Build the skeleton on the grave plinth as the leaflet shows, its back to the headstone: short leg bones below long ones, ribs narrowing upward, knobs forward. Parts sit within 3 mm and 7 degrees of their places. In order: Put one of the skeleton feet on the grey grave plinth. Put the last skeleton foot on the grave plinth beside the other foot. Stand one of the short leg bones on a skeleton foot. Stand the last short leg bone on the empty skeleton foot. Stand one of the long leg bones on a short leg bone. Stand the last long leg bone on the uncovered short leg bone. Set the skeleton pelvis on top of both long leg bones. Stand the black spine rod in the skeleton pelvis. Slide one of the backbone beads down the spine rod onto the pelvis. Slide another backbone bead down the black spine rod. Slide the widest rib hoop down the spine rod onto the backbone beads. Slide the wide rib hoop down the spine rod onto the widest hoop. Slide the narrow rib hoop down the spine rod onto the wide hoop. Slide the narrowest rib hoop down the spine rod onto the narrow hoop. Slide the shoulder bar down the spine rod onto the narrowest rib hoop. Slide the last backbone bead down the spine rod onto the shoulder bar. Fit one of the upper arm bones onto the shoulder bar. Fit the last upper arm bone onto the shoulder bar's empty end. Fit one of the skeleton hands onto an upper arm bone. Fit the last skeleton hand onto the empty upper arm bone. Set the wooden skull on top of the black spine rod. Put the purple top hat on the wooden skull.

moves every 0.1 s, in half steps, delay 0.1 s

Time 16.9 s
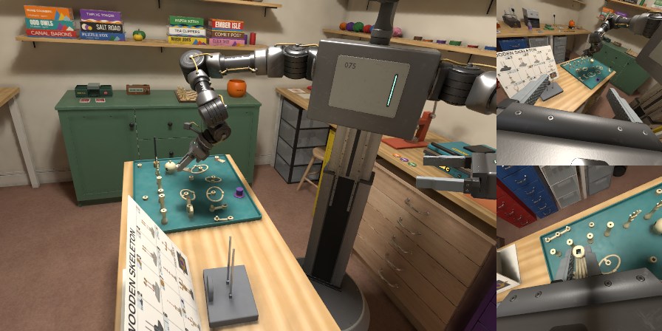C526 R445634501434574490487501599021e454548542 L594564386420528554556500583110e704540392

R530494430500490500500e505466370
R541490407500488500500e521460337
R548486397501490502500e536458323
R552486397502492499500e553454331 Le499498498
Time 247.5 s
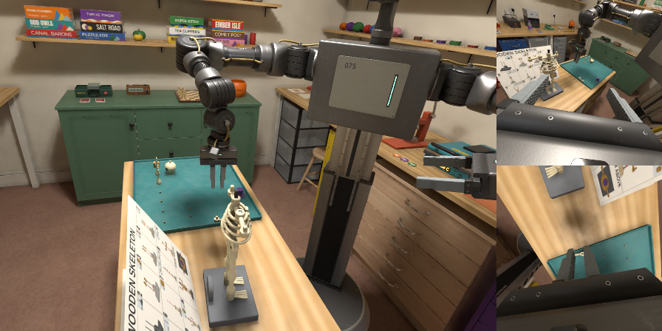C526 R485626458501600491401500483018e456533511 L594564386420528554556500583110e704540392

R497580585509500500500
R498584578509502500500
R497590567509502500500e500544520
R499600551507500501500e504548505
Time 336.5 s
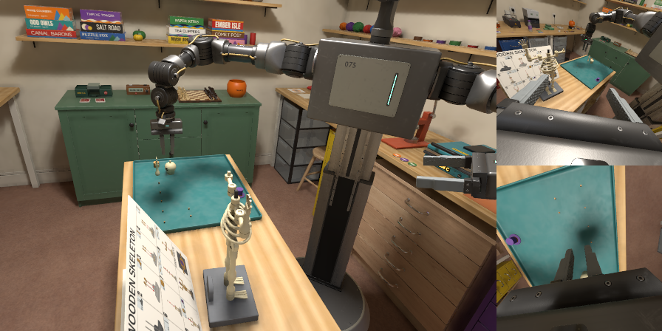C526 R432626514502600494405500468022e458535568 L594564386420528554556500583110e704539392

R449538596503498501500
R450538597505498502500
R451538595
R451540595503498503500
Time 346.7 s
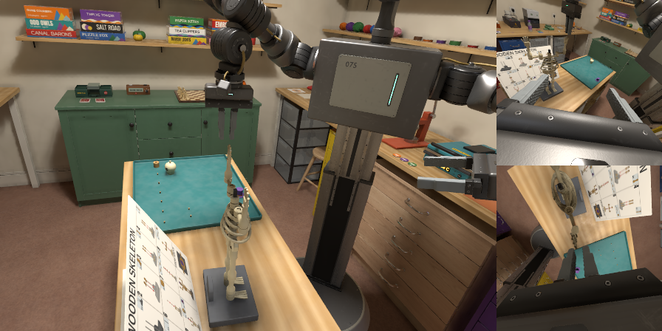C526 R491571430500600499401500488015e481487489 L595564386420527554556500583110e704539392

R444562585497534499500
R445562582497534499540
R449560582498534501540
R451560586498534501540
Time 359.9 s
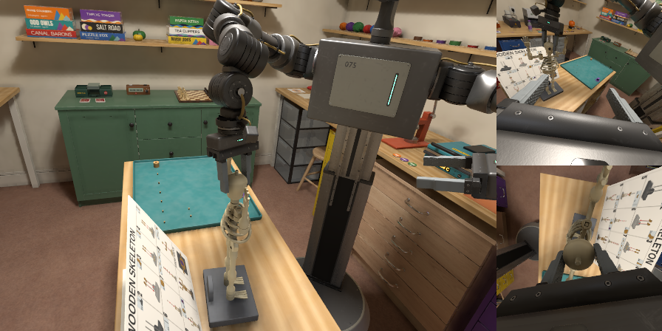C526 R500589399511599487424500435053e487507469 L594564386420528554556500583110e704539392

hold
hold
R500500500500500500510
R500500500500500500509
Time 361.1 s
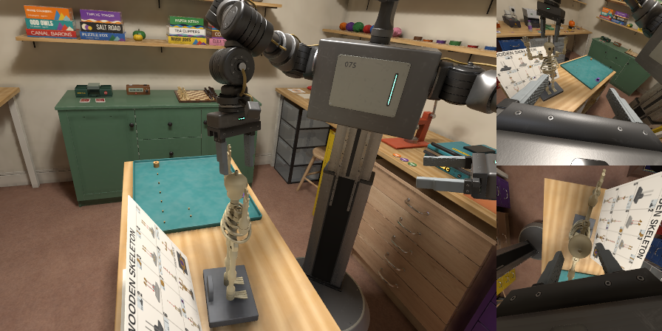C526 R500575399511598487424500435062e489500470 L594564386420528554556500583110e704539392

R506404548500508500484e501426550
R510420570500512500500e481434570
R513438591502516499500e470444584
R516456603502518499500e462458590
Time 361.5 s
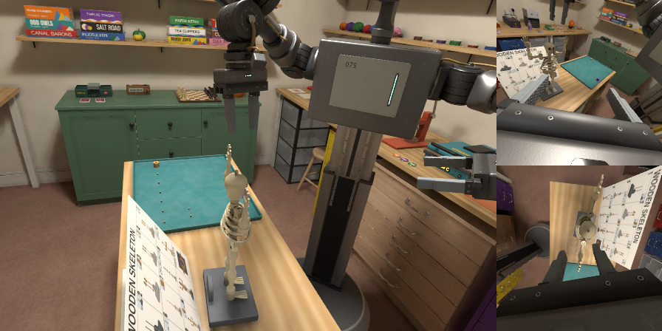C526 R502556410510598486420499440046e488486481 L594564386420527554556500583110e704539392

R514486608502520499500e452482588
R509518603502522499500
R506548596502522499500
R502570587502522499500
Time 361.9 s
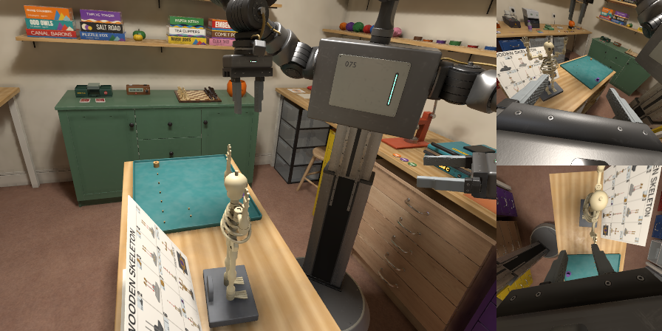C526 R505555432508599485412500453046e479481499 L594564386420527554556500583110e704539392

R500584579502522499500
R500588572500520500500
R500592568500518500500e464546532
R498592563499518498500
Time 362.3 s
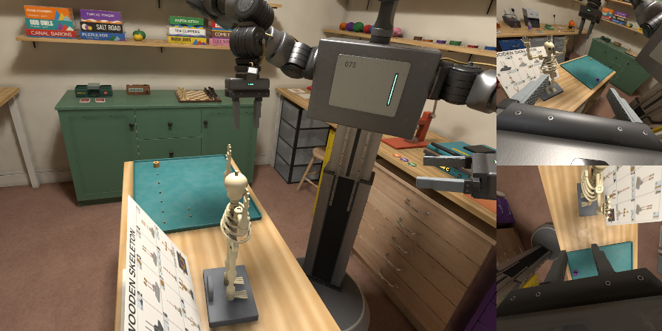C526 R505572448505599484406499466046e468491508 L594564386420528554556500583110e704539392

R496596559501518497500
R495600557502518499500
R494598555500518500500
R495598557500518500500
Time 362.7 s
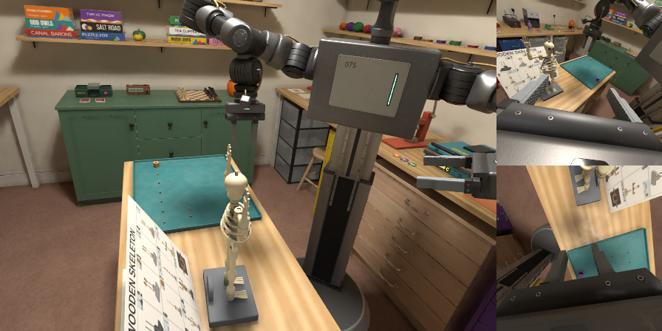C526 R504592460504599483402500479046e462502512 L594564386420528554556500583110e704539392

R496596559500520500500
R497594561500520500500
R498592563500522500500
R497592567500524500500
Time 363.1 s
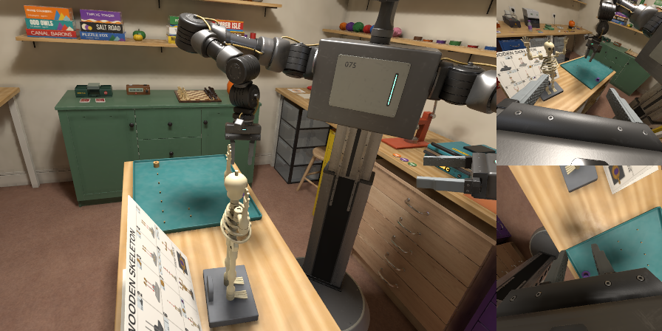C526 R503612472501599483400500493046e457517515 L594564386420528554556500583110e704539392

R498590569500524500500
R498586573500526500500
R499582580500528500500
R498576584498532501500e495580577
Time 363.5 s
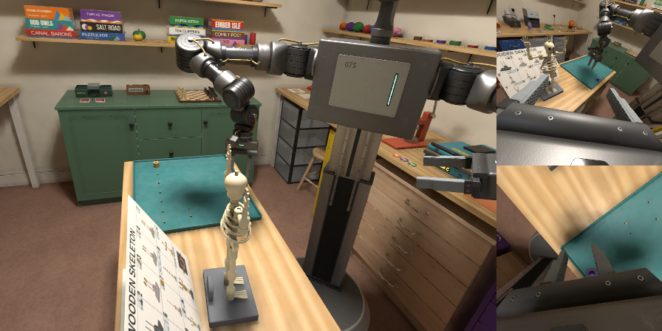C526 R503631487498599483401500512046e454533521 L594564386420528554556500583110e704539392

R500568588498534501500e500572588
R503560593500536500500
R504552597500538500500
R504546597500538500500
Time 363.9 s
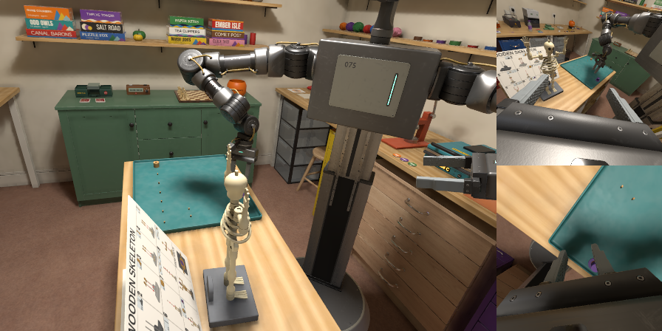C526 R503645505494599484407500536046e454548538 L594564386420528554556500583110e704539392

R506546596500538500500
R506550592499538498500
R501556581500532500500
R497562556498522501500
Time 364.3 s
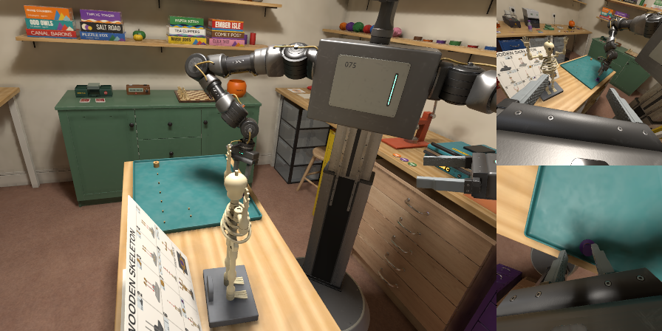C526 R504655525490599487420500560046e458552560 L594564386420528554556500583110e704539392

R499558531498512501500
R500544511497506499500
R502526499
R501512497
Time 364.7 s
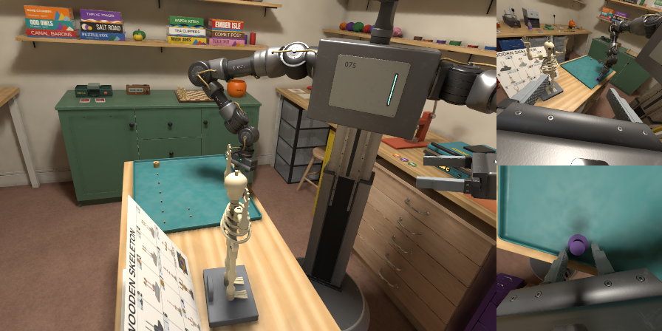C526 R504666531489599487425500567046e460558564 L594564386420528554556500583110e704539392

R502506499
hold
hold
hold
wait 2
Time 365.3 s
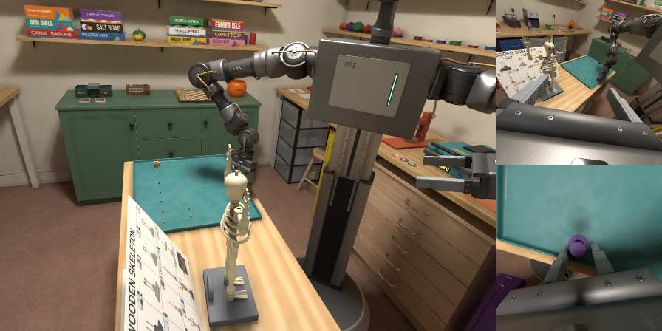C526 R504667531489598487425500566046e460559564 L594564386420528554556500583110e704539392

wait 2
R503512497
R504524494
R504530494
R503530497
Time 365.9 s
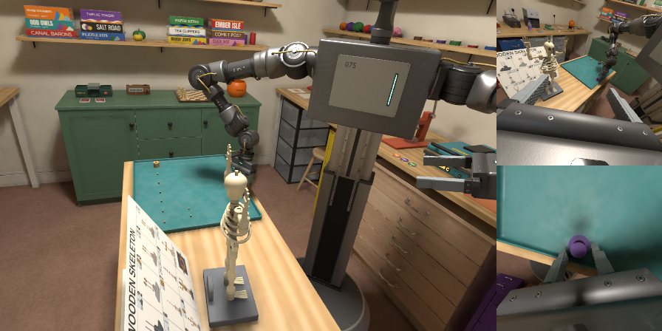C526 R504670530489598487425500566046e461561562 L594564386420528554556500583110e704539392

R500526500
R500518500
hold
hold
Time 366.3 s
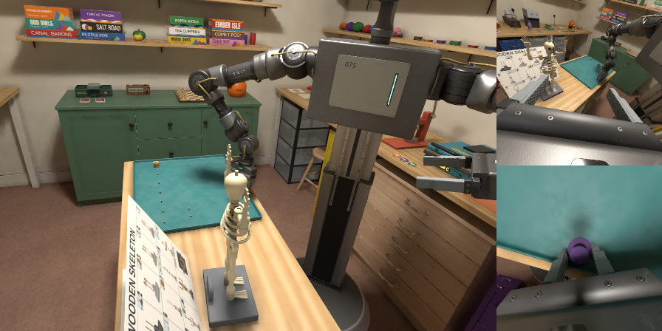C526 R505675530489598487425500566046e461565560 L594564386420528554556500583110e704539392

hold
R500500500501500502475
hold
hold
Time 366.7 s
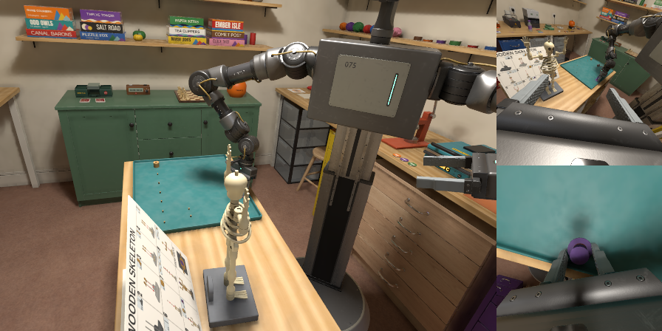C526 R504675530488598487425500566040e461565559 L594564386420528554556500583110e704539392

hold
hold
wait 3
R500476500
R497448499
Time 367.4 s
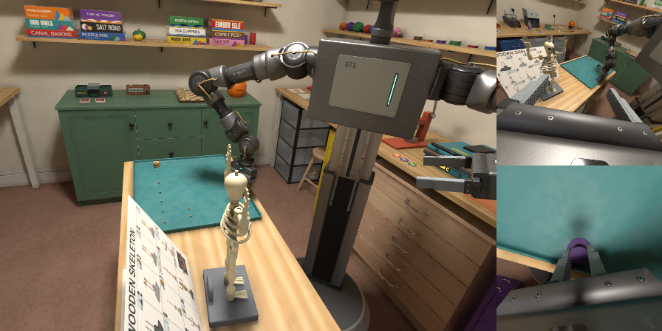C526 R505675530488598487425500566030e461566559 L594564386420528554556500583110e704539392

R491418495
R483402486500498500500
R467400471499496498500
R451408460499494498500
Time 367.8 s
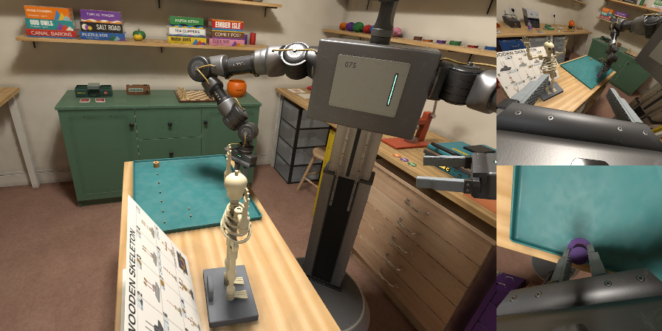C526 R502657527488598486425500566030e460554565 L594564386420528554556500583110e704539392

R435426453503494501500
R422440445503492501500
R414452440503492501500
R412458437503492501500
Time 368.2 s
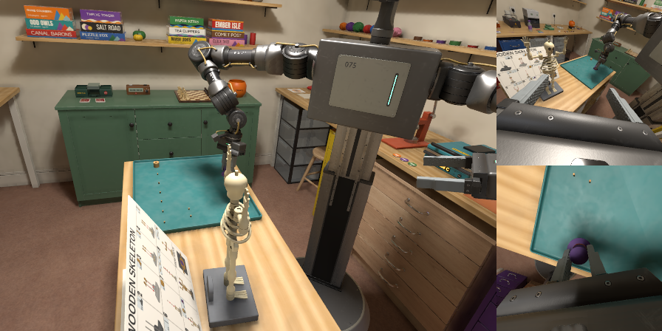C526 R488642517490598486421501561030e459543569 L594564386420527554556500583110e704539392

R415458433501492502500
R421454428500492500500
R434448422500492500500
R452444418500492500500
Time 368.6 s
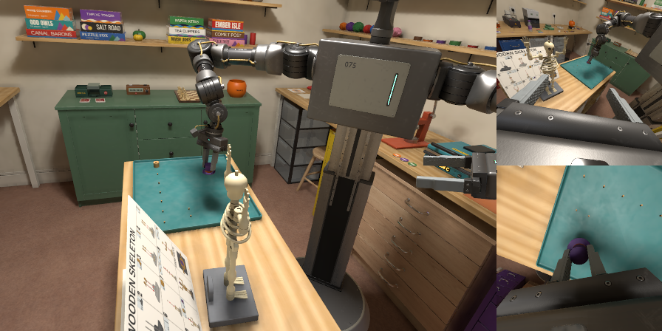C526 R471633503491599486418501557030e458540566 L594564386420528554556500583110e704539392

R486438416501494502500e479488428
R523436419501496502500e480484412
R559440432e482476403
R585450446500500500500e488466396 Le500500500
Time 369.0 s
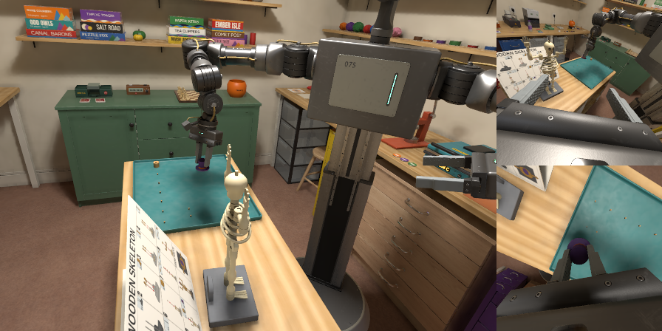C526 R471620486491598485416500553030e454538552 L594564386420528554556500583110e704539392

R594454455500502500500e496448385 Le500502500
R594452455e508428371
R585444451502504499500e520406370
R576436444502506499500e538390375
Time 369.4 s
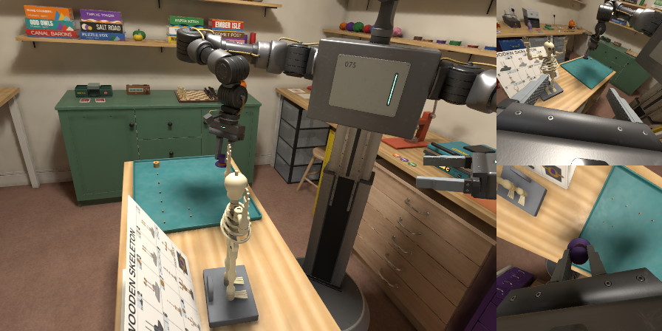C526 R489610476490598485416500554030e454528528 L594564386420528554556500583110e704539392

R563430434501506497500e550390396
R549424429499506498500e555390422
R535420427499508498500e554402445
R524418426500508500500
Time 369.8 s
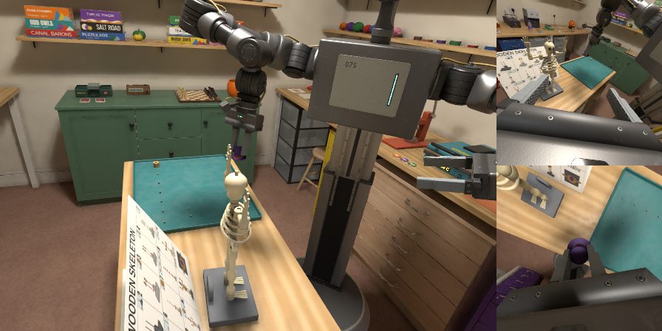C526 R501595463489598486419500558030e463505507 L594564386420527554556500583110e704539392

R513416422500508500500
R506416421500508500500
R499416419499508498500e546442479
R493418422499508498500e551436481
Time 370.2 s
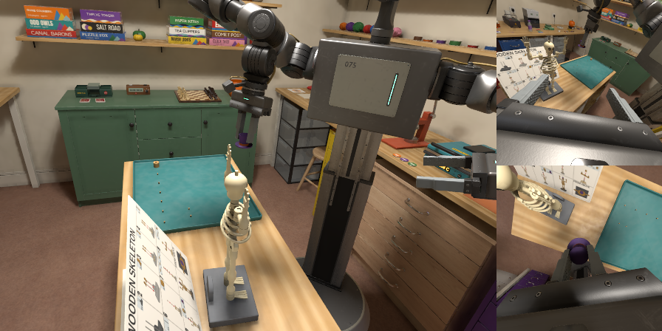C526 R504578447489599487422500563030e472491499 L594564386420528554556500583110e704539392

R489416422500508500500e551444477
R489416422498508501500e550458471
R488418420498508501500e555462466
R487420423500508500500e570454466
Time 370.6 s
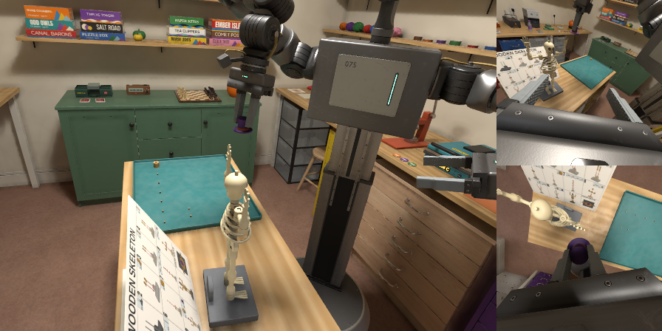C526 R502560430489599487426500568030e483480494 L594564386420528554556500583110e704539392

R486420421501508502500e579456460
R488428420499508503500e576472450
R489476428498508501500e553504443
R490530439498506501500
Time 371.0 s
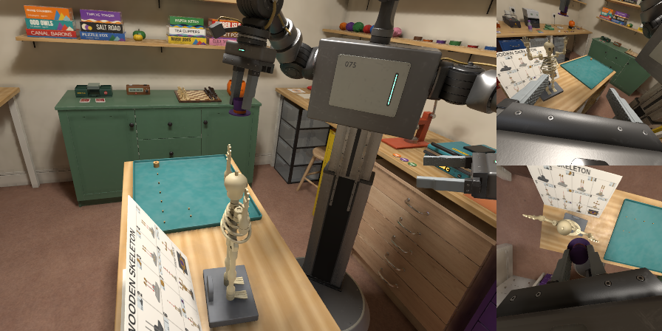C526 R499545414488599488430500572030e498472485 L594564386420528554556500583110e704539392

R490578463498504501500
R493600485
R496598500
R499576503
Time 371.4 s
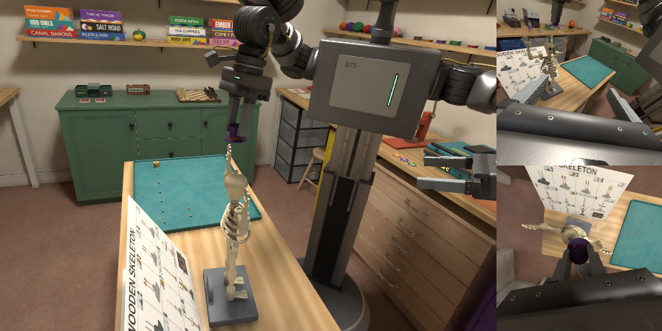C526 R498561407487598488432500573030e498480477 L594564386420528554556499583110e704539392

R502550504500500500500
R503530503
R503514501
R500508500
